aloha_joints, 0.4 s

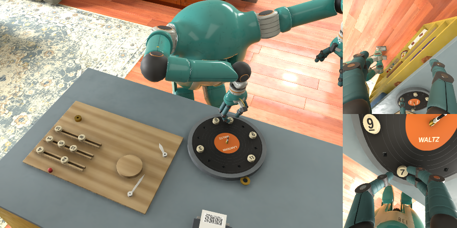R joints 134 51 -91 117 -73 75 -4, 403 -26 58, 0 3 -100, 8 -100 -3, 28, tips 0 -23 145, 12 22 147, -12 22 146. L joints 138 112 -84 119 -65 105 39, 370 381 186, 0 1 -100, 100 -2 0, 126, tips 0 75 145, 12 -74 147, -12 -74 146. Torso joints 372. Base. Camera 1119 -456 986, -64 16 -75, 24 97 0
[2.401, 1.953, -1.461, 2.082, -1.129, 1.838, 0.672, 1.00, 0.000, 0.075, 0.145, 0.012, -0.074, 0.147, -0.012, -0.074, 0.146, 2.341, 0.896, -1.583, 2.038, -1.275, 1.303, -0.067, 0.22, 0.000, -0.023, 0.145, 0.012, 0.022, 0.147, -0.012, 0.022, 0.146, 0.372, 0.000, 0.000, 0.000]

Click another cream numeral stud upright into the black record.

[2.401, 1.953, -1.461, 2.082, -1.129, 1.838, 0.672, 1.00, 0.000, 0.075, 0.145, 0.012, -0.073, 0.146, -0.012, -0.074, 0.146, 2.309, 0.894, -1.568, 2.042, -1.292, 1.251, -0.059, 0.23, 0.000, -0.023, 0.145, 0.012, 0.022, 0.147, -0.012, 0.022, 0.146, 0.372, 0.000, 0.000, 0.000]
